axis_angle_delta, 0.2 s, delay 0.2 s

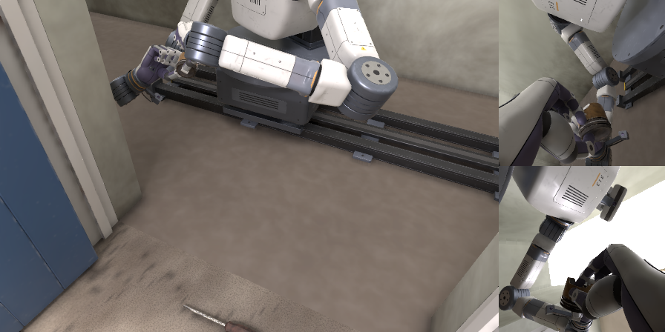R 401 100 334, -31 93 20, -64 -35 68, 0, tips 20 35 122, 17 52 122, 6 45 63, -10 43 56, -22 41 51. L 404 127 362, 18 -63 -75, 62 67 -41, 9, tips 15 -20 118, 21 -42 103, 6 -45 63, -10 -43 56, -22 -42 51. Base. Camera 744 891 746, -42 -61 -67, -82 57 1

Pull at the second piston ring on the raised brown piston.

right position: 0.0 0.0 0.0; rotation: 0.54 0.59 -0.60 0.2; thumb: 0.1 3.1 -1.7; index: 0.6 -2.6 -1.7; middle: 0.0 -0.1 0.1; ring: 0.0 0.0 0.0; little: 0.0 0.0 0.0
left position: 0.0 0.0 0.0; gripper: 0.0; thumb: 0.3 -2.8 -1.1; index: 0.3 1.3 -1.2; middle: 0.0 0.0 0.0; ring: 0.0 0.0 0.0; little: 0.0 0.0 0.0
base: 0.0 0.0 0.0
